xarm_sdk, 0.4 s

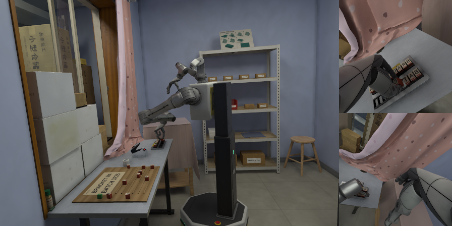R 407 -242 483, 0 0 -100, 100 0 0, 104, tips 9 -10 133, 25 112 135, 7 113 135, -11 113 131. L 494 -86 66, -21 -6 -98, -93 -30 22, 7, tips 16 -35 134, 16 -68 135, 7 -49 68, -12 -47 60. Base. Camera -474 1725 598, 43 -89 -14, -90 -42 -7
right.set_servo_cartesian([406.7, -242.1, 483.2, -179.9, 0.0, 90.0])
right.set_gripper_position(850)
right.move_thumb(8.8, -10.0, 133.1)
right.move_index(24.9, 112.3, 134.9)
right.move_middle(6.5, 112.7, 135.3)
right.move_ring(-11.4, 113.1, 131.3)
left.set_servo_cartesian([494.4, -85.8, 65.5, 167.4, 0.7, -72.0])
left.set_gripper_position(61)
left.move_thumb(16.0, -34.7, 133.8)
left.move_index(16.4, -68.1, 135.1)
left.move_middle(7.2, -48.5, 67.8)
left.move_ring(-11.5, -46.9, 60.0)
base.move(0.0, 0.0, 0.0)

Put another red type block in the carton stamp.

right.set_servo_cartesian([406.7, -241.9, 483.2, -179.9, 0.0, 90.0])
right.move_thumb(8.8, -9.9, 133.1)
left.set_servo_cartesian([493.7, -86.1, 54.0, 167.5, 0.3, -72.0])
left.set_gripper_position(0)
left.move_thumb(14.0, -52.8, 127.8)
left.move_index(19.4, -49.1, 128.1)
left.move_middle(7.1, -48.3, 67.8)
left.move_ring(-11.6, -47.0, 60.0)
base.move(0.1, 0.0, 0.0)
